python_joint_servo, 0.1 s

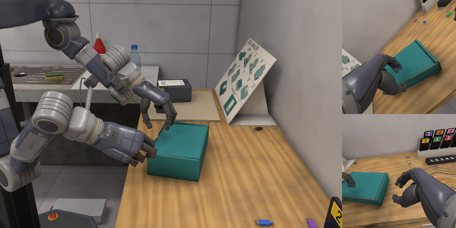R joints 21 29 1 105 42 -92 18, 529 -200 936, 12 66 -74, 99 -13 4, 26, tips 15 27 124, 23 68 125, 6 68 125, -10 40 66, -21 39 59. L joints 3 49 -51 100 5 -103 52, 514 4 910, 10 1 -100, -99 -4 -10, 41, tips 15 -19 124, 24 -76 126, 6 -74 125, -10 -40 66, -21 -39 59. Torso joints 509. Base. Camera 770 -844 1335, -23 89 -40, 97 25 1
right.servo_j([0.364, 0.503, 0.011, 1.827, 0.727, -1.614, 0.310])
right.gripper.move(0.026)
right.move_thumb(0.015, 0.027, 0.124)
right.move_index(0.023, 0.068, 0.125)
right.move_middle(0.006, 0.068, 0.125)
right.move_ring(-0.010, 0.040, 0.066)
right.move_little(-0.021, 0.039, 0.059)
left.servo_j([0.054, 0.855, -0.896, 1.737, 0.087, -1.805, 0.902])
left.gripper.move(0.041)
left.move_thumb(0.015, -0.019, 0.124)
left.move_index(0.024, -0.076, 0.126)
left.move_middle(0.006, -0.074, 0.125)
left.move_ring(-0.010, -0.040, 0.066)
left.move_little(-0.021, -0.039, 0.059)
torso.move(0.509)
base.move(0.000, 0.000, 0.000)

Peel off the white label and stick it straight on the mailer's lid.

right.servo_j([0.376, 0.572, -0.012, 1.745, 0.774, -1.640, 0.174])
right.move_thumb(0.015, 0.026, 0.124)
right.move_index(0.023, 0.067, 0.125)
right.move_ring(-0.010, 0.040, 0.065)
right.move_little(-0.021, 0.039, 0.060)
left.servo_j([0.222, 0.794, -0.967, 1.891, 0.018, -1.797, 0.860])
left.gripper.move(0.035)
left.move_thumb(0.015, -0.020, 0.124)
left.move_index(0.024, -0.070, 0.125)
left.move_middle(0.006, -0.070, 0.125)
torso.move(0.507)
